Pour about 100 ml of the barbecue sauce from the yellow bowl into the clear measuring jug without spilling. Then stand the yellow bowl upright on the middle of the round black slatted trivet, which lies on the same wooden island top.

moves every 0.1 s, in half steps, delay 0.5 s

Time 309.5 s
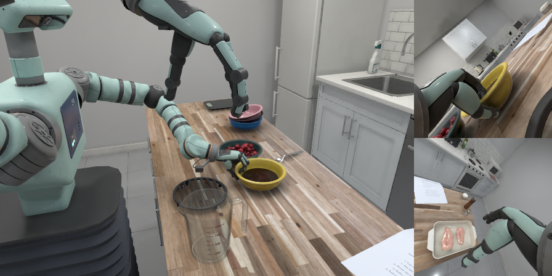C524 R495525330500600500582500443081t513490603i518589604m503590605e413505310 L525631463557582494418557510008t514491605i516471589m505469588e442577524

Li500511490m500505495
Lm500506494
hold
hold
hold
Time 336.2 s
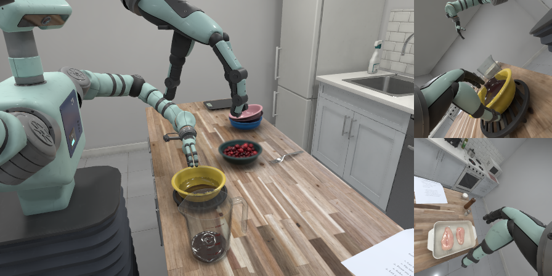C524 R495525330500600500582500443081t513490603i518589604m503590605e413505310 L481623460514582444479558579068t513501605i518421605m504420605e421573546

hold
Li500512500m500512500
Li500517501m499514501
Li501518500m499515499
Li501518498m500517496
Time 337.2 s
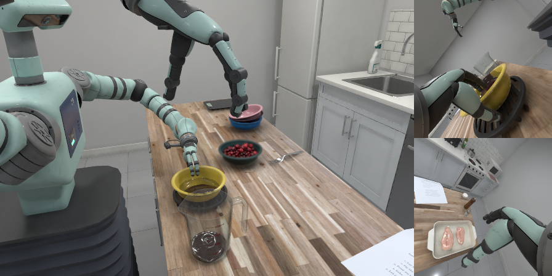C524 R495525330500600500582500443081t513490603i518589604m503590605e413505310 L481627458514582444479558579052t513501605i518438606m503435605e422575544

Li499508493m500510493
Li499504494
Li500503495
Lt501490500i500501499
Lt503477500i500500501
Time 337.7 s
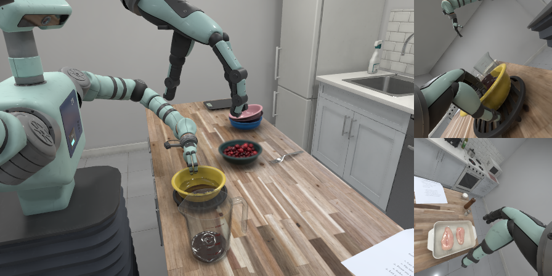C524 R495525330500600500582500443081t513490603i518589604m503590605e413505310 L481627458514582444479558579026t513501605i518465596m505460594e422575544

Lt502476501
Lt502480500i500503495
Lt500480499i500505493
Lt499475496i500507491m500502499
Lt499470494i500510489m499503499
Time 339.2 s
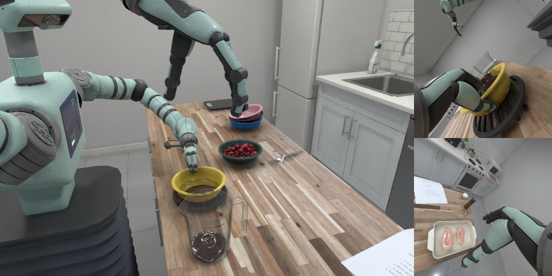C524 R495525330500600500582500443081t513490603i518589604m503590605e413505310 L481627458514582445479557580004t514483606i517467591m504467591e422575544

hold
hold
hold
L496490501
L496484501
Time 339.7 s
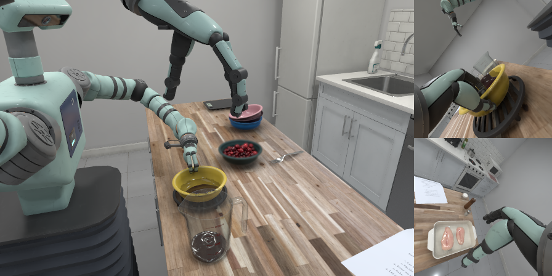C524 R495525330500600500582500443081t513490603i518589604m503590605e413505310 L481627458513582445479557580004t513482606i517466592m505466589e422575544

L496476501
L498472500t497473494i499506495m500503499
L498472500t498471492i499510492m500505499
L496476501t499470492m499506499
Lt500467490i499511489m499509495
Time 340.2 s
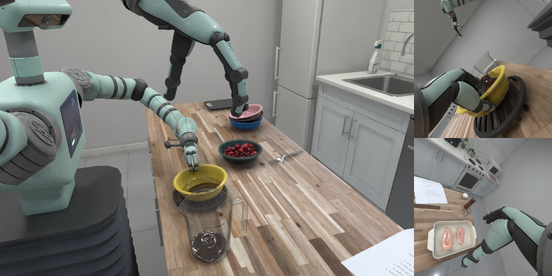C524 R495525330500600500582500443081t513490603i518589604m503590605e413505310 L481626458513582445479557580004t511483606i517467592m505466589e422574545

Lt501464488m499511491
Li500512488m500511487
hold
hold
hold
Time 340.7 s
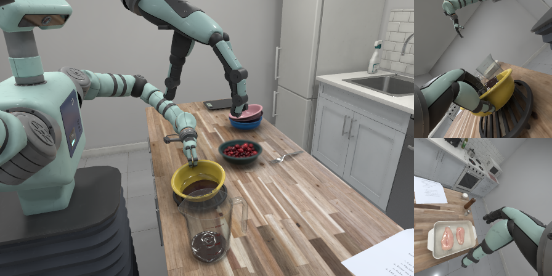C524 R495525330500600500582500443081t513490603i518589604m503590605e413505310 L481621458514582445479557580007t509484606i517466593m504465593e422570546

L498496500
hold
hold
hold
hold
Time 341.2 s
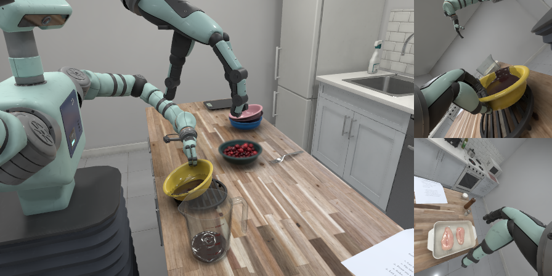C524 R495525330500600500582500443081t513490603i518589604m503590605e413505310 L481621458514582445479557580004t503484605i517471589m504464592e422571546

hold
hold
hold
hold
hold
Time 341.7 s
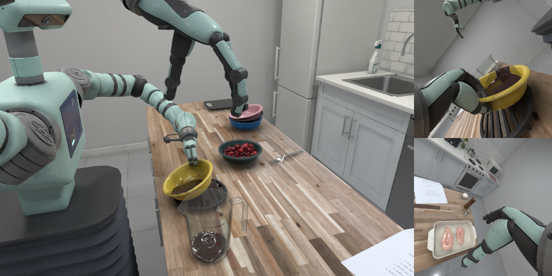C524 R495525330500600500582500443081t513490603i518589604m503590605e413505310 L481621458514582445479557580004t503484605i517471589m504464592e422571546

hold
hold
L498494500499500504500
L500492502498500511500
L507496503498500519500
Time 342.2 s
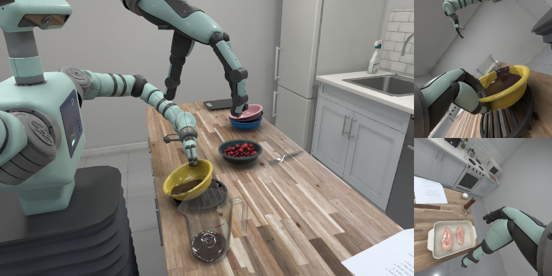C524 R495525330500600500582500443081t513490603i518589604m503590605e413505310 L481621458514582445479557580004t503484605i517471589m504464592e422571546

L513502504497500525500
L517508503497500527500
L519508502497500527500
L517506505497500525500
L513506504498500523500
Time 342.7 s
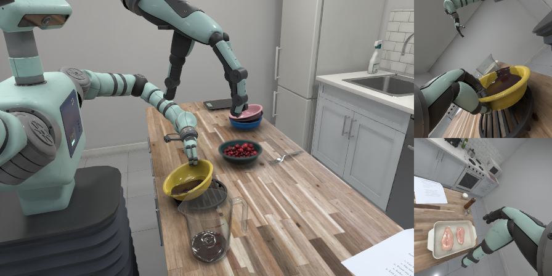C524 R495525330500600500582500443081t513490603i518589604m503590605e413505310 L481621458509583445476556579004t502484605i517471589m504464592e424569545

L509506502499500516500
L504504501498498511500
hold
L498496502
L498496502498500500500
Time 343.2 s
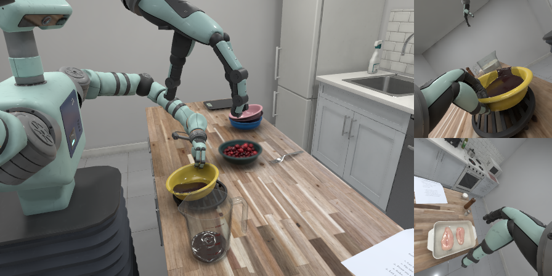C524 R495525330500600500582500443081t513490603i518589604m503590605e413505310 L486624459488581443463549579002t500482605i517471588m504464592e432568539

hold
hold
hold
Lt511505501i500496506m500488509
Lt514517500i500486510m500486510
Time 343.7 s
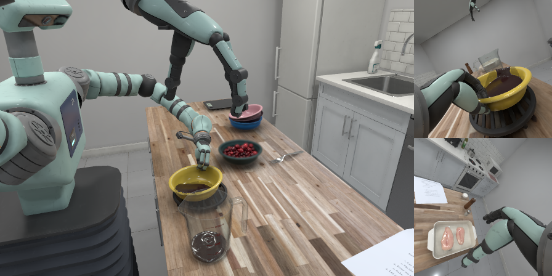C524 R495525330500600500582500443081t513490603i518589604m503590605e413505310 L487625459482580443459546578002t500482604i517471588m504464592e433569538

Lt513522499i499486509m501485509
L496498499500500500500t511520498i499485508m501485506
Lt504508499i500484507m500486504
L498498500t499500500i501483506m499489503
Lt496496500i501486504
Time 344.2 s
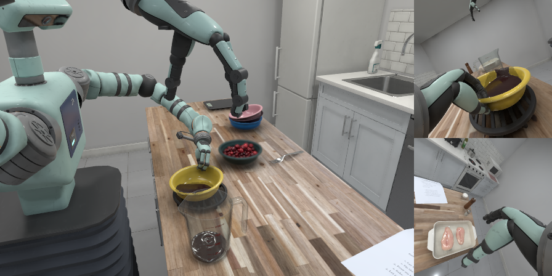C524 R495525330500600500582500443081t513490603i518589604m503590605e413505310 L487625459482580443459547578007t504485605i517469592m504461596e433569538

Lt497496500
Lt499496500i501496500
Li501499500
hold
Lt500499500
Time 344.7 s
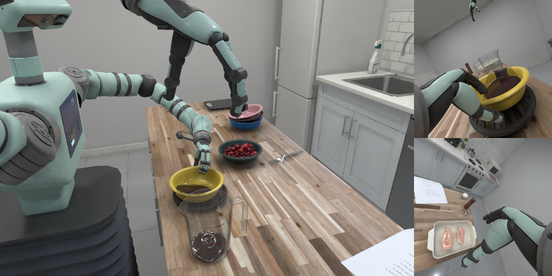C524 R495525330500600500582500443081t513490603i518589604m503590605e413505310 L487625459482580443459547578049t515503604i517444604m504439605e433569538

L498496502t500494500i500490500m500490500
L501490506t500500501i500485500m500485500
L502480512t500504500i500484500m500485500
L506466519t500505500
L507456525502502498500
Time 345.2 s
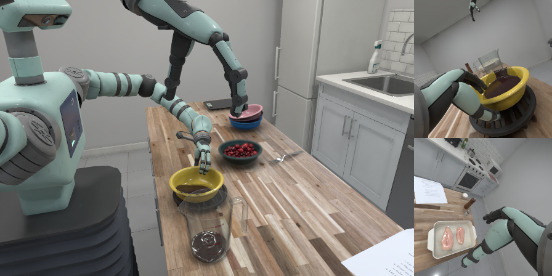C524 R495525330500600500582500443081t513490603i518589604m503590605e413505310 L487625459482580443459547578049t513499604i518438605m504438605e433569538

L501452528500504492500
L495456525498508482500
L488466521497512476500
L482476514499514472500
L479486506498516470500
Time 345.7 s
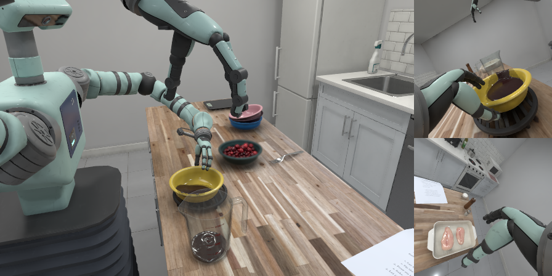C524 R495525330500600500582500443081t513490603i518589604m503590605e413505310 L488620462482580443459546578067t513500605i518421606m504422605e432564539

L478494502498516470500
L480498502497514474500
L482498502498510480500
L490498500500506488500
hold
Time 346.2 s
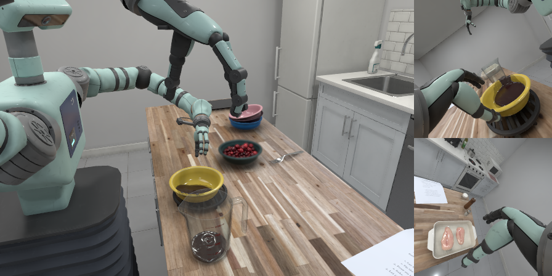C524 R495525330500600500582500443081t513490603i518589604m503590605e413505310 L486612468493582444477554581068t513501604i518420606m504421605e427562544

hold
hold
L501504496500514500500
L504510491500526500500
L506514489500530500500
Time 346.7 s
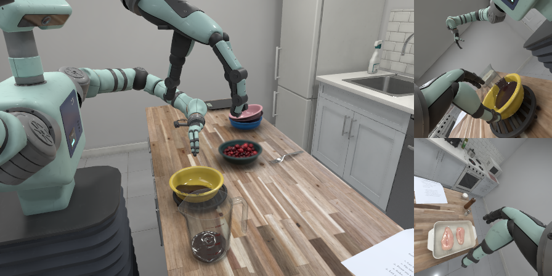C524 R495525330500600500582500443081t513490603i518589604m503590605e413505310 L483612468503582443496557582068t513501604i518420606m504421605e425563545

L506516489500530500500
L504526481500518500500
L503538475500506500500
L501538473
L497534476
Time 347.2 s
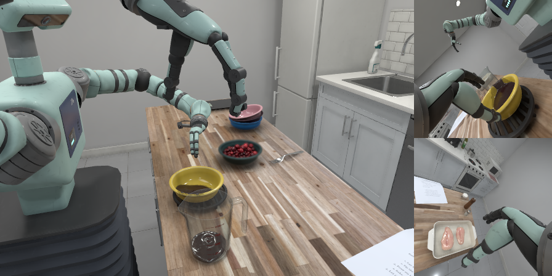C524 R495525330500600500582500443081t513490603i518589604m503590605e413505310 L484613466496582443506557582068t513501604i518420606m504421605e431565540

L497526482
L498518488
hold
L498500498
hold
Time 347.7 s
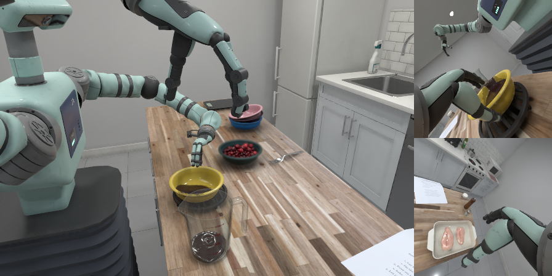C524 R495525330500600500582500443081t513490603i518589604m503590605e413505310 L485623460489582443515558580068t513501604i518420606m504421605e437572532

hold
hold
hold
L498496502
hold
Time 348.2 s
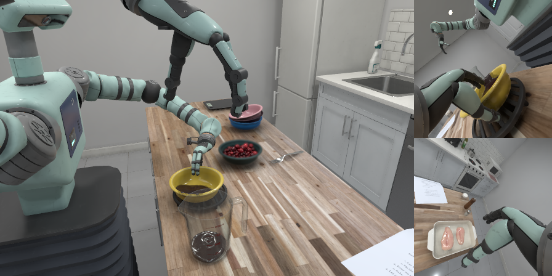C524 R495525330500600500582500443081t513490603i518589604m503590605e413505310 L485627458489582443515558580068t513501604i518420606m504421605e438574531

hold
hold
Li500511500m500513500
Li500519500m499513501
Li501519500m499516499
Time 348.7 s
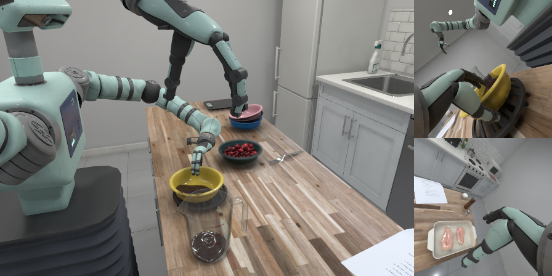C524 R495525330500600500582500443081t513490603i518589604m503590605e413505310 L485626458489582443515558580068t513501604i518420606m504421605e438574531

Li501518497m500517495
Li500518496m500517495
Li499517494m501516493
Li498516493m501515492
Li498515492m501514491
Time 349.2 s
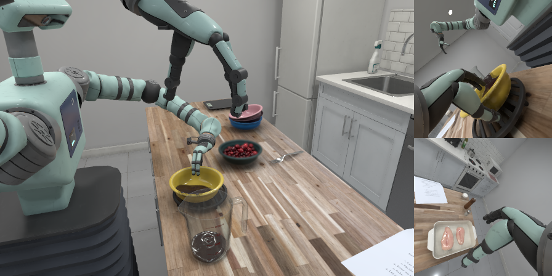C524 R495525330500600500582500443081t513490603i518589604m503590605e413505310 L485626458489582443515558580056t513501604i518434606m503432606e438574531

Li499512492m500512492
Li499508493m500509494
Li500504494
Li500502496
Lt501490500i500500501
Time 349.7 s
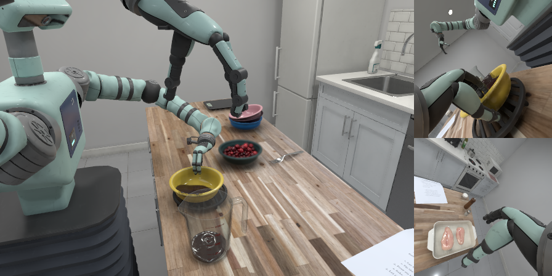C524 R495525330500600500582500443081t513490603i518589604m503590605e413505310 L485626458489582443515558580030t513501605i517460598m504457596e438574531

Lt503478500
Lt502476501
Lt502480500i500502496
Lt500480499
Lt500476497i500505493m501501499
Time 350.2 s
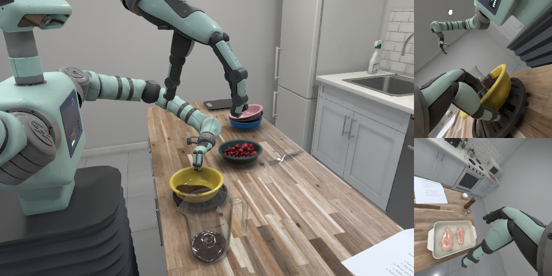C524 R495525330500600500582500443081t513490603i518589604m503590605e413505310 L485626458489582443515558580019t513501605i517470590m504468589e438574531

Lt499472494i499508490m501502497
Lt499466490i499511488m502504496
Lt499464487i498511488m502506494
Lt498464486m502508492
hold
